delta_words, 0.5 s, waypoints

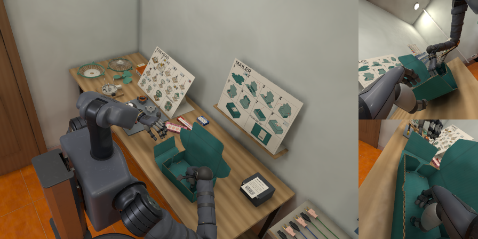R 167 1194 886, 0 100 -1, -21 1 98, 29, tips 15 22 124, 21 67 124, 4 67 124, -13 70 121, -28 73 109. L -5 1095 1093, 57 70 -42, -56 71 42, 47, tips 15 -16 125, 21 -78 125, 4 -78 125, -13 -78 122, -27 -80 109. Base. Camera 1211, 6 66 75, 100 -9 0

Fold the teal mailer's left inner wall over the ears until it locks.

R right 1 down 20 near 2 tipnear 1 close 14t501508499i500499500m500501500r500499500 L right 6 down 39 near 13 cw 4 close 1t500500500i500501500m500501500r500500500l500499500 B500500500
